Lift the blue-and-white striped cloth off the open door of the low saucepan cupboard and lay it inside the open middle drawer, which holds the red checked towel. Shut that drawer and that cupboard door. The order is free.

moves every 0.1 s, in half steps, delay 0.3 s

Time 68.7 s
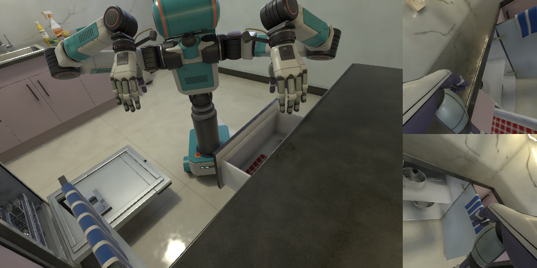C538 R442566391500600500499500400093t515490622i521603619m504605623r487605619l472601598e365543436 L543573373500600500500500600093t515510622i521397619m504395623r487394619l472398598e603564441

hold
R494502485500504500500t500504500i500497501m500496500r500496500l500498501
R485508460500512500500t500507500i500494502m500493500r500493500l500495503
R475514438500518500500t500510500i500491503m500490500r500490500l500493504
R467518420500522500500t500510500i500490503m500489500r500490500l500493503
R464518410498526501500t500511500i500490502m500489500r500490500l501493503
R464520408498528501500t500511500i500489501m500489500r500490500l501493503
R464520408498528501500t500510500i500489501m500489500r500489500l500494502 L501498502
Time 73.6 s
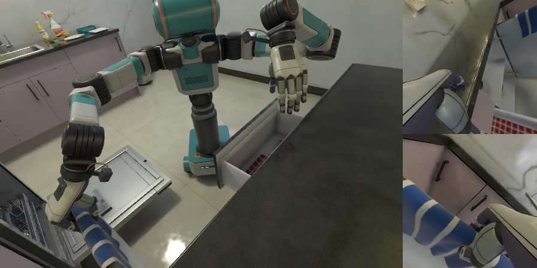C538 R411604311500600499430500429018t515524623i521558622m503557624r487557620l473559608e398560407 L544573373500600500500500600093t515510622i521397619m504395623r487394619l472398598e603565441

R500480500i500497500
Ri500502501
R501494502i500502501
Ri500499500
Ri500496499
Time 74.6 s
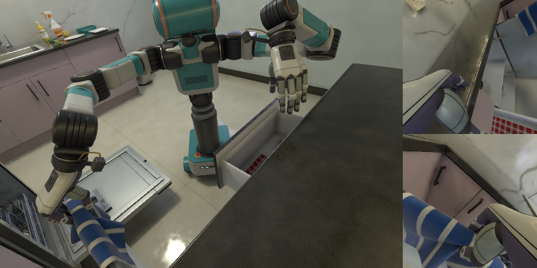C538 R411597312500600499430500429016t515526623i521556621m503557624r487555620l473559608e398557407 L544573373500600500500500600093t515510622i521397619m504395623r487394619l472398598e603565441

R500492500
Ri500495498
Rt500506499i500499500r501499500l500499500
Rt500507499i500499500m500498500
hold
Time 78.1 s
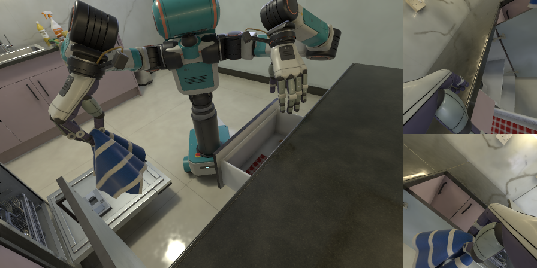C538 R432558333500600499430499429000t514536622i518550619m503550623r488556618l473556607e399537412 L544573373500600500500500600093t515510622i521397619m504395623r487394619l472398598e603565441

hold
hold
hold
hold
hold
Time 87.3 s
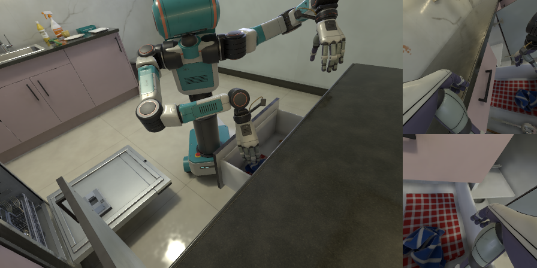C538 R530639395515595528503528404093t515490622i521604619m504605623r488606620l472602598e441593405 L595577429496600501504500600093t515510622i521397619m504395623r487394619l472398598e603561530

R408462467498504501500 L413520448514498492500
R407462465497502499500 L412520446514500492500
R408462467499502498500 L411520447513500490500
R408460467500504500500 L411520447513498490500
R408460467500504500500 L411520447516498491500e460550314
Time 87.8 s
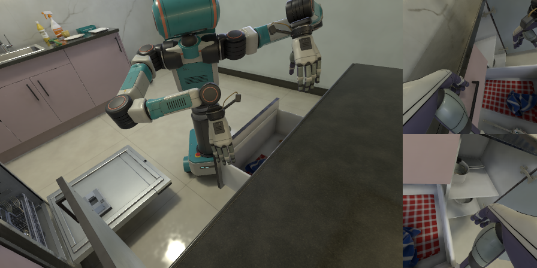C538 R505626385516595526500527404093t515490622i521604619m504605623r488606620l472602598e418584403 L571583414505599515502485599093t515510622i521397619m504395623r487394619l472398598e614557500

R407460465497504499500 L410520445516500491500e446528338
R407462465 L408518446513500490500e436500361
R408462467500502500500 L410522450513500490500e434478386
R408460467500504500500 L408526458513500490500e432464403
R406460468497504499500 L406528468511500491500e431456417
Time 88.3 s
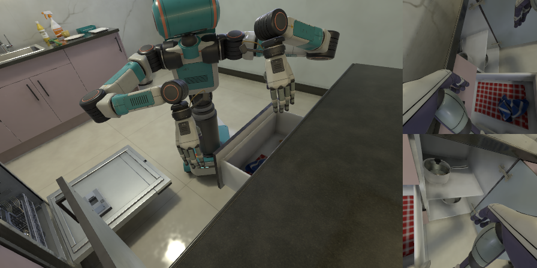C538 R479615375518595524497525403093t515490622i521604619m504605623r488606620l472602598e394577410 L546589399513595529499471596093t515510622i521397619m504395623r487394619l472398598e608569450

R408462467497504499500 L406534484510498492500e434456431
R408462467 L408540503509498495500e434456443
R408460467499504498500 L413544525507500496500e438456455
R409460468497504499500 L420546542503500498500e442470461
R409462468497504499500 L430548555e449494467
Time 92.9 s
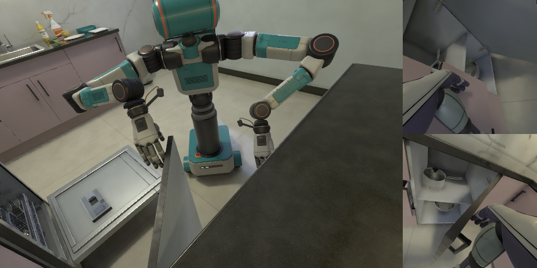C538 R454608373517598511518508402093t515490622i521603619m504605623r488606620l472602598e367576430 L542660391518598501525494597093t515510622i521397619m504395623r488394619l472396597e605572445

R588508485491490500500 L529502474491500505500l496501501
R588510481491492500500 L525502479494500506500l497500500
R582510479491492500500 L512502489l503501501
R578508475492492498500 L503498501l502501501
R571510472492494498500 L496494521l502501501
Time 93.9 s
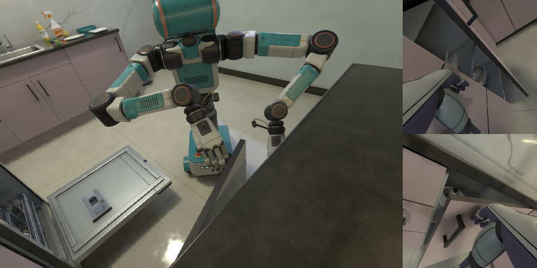C538 R500613362515599499534494406093t515490622i521604619m504605623r488606620l472602598e403581406 L551660388511599492528505596093t515510622i521397619m504395623r488394619l472398598e611573457

R539506471493496499500 L488490560
R535504473493496499500 L491492546
R532506475495496498500 L496494525
R530506476495498498500
R526504476495498498500
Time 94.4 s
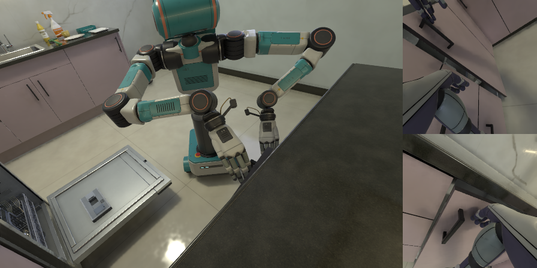C538 R513615354515599494538489408093t515490622i521604619m504605623r488606620l472602598e416581403 L547656406511599491528505596093t515510622i521397619m504395623r488394619l472398598e614573469

R523502480495498498500 L500500500
R515500489
hold
hold
hold
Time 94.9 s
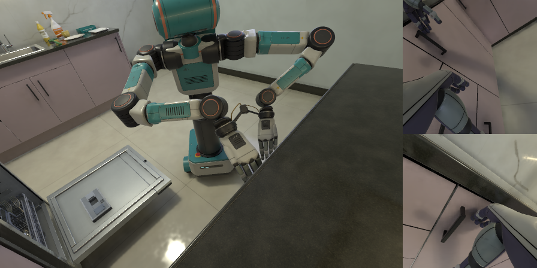C538 R521617347516598490540485410093t515490622i521604619m504605623r488606620l472602598e424582402 L547656407511599492528505596093t515510622i521397619m504395623r488394619l472398598e614573471

hold
R484496516
R466490533
R455486543
R454486549
R454486549
R455486546
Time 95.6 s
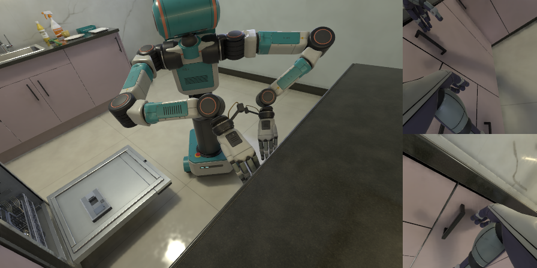C538 R517616351516598490540484410093t515490622i521604619m504605623r488606620l472602598e420582402 L547656407511599492528505596093t515510622i521397619m504395623r488394619l472398598e614573471

R462488539
R473492529
R485496515
hold
hold
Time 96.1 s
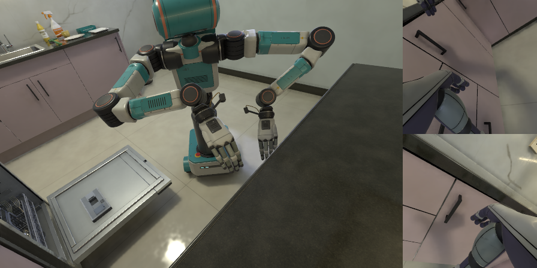C538 R505612363516598490540484410093t515490622i521604619m504605623r488606620l472602598e406581405 L547656407511599492528505596093t515510622i521397619m504395623r488394619l472398598e614573471

hold
hold
hold
hold
hold
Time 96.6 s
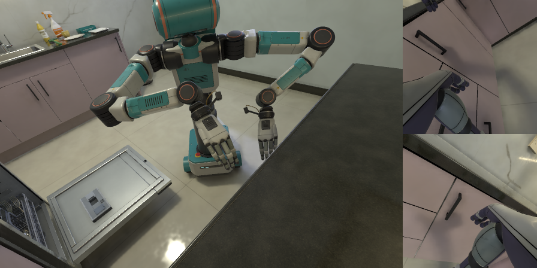C538 R503612365516598490540484410093t515490622i521604619m504605623r488606620l472602598e404581406 L547656407511599492528505596093t515510622i521397619m504395623r488394619l472398598e614573471

hold
hold
hold
hold
hold
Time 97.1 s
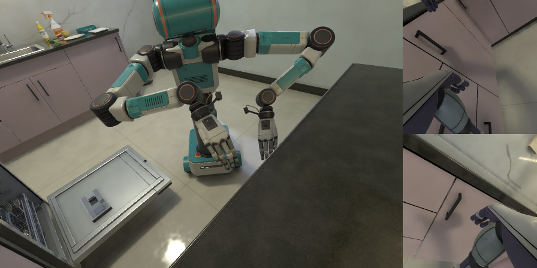C538 R503612365516598490540484410093t515490622i521604619m504605623r488606620l472602598e404581406 L547656407511599492528505596093t515510622i521397619m504395623r488394619l472398598e614573471

done
